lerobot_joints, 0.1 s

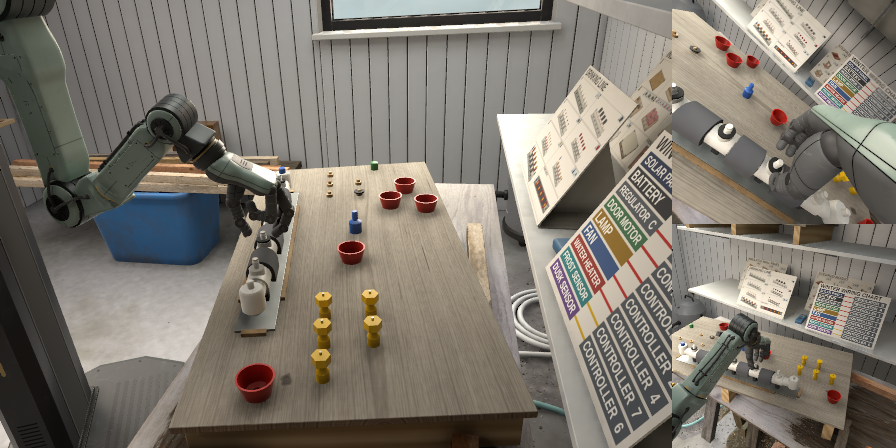R joints 36 -5 133 14 -93 -18, 444 -181 824, 0 0 -100, 97 -23 0, 39, tips 19 27 148, 31 85 150, 8 85 150, -13 49 78. Torso joints 566. Base. Camera 396 -1098 1264, 19 88 -44, 97 -24 -7
{"j1.pos": 35.8, "j2.pos": -5.0, "j3.pos": 133.2, "j4.pos": 13.6, "j5.pos": -93.0, "j6.pos": -17.8, "grip.pos": 33, "thumb_x.pos": 19.2, "thumb_y.pos": 27.3, "thumb_z.pos": 148.4, "index_x.pos": 31.0, "index_y.pos": 84.8, "index_z.pos": 149.6, "middle_x.pos": 8.0, "middle_y.pos": 84.9, "middle_z.pos": 149.5, "ring_x.pos": -13.3, "ring_y.pos": 48.5, "ring_z.pos": 78.1, "t1.pos": 566.5, "forward.pos": 0.0, "left.pos": 0.0, "turn_left.pos": 0.0}

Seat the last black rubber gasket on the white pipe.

{"j1.pos": 34.1, "j2.pos": -3.2, "j3.pos": 134.7, "j4.pos": 12.6, "j5.pos": -96.1, "j6.pos": -15.7, "grip.pos": 38, "thumb_x.pos": 19.3, "thumb_y.pos": 25.1, "thumb_z.pos": 148.4, "index_x.pos": 31.0, "index_y.pos": 87.2, "index_z.pos": 150.0, "middle_x.pos": 8.0, "middle_y.pos": 87.0, "middle_z.pos": 149.9, "ring_x.pos": -13.3, "ring_y.pos": 48.7, "ring_z.pos": 79.3, "t1.pos": 566.5, "forward.pos": 0.1, "left.pos": 0.0, "turn_left.pos": 0.0}
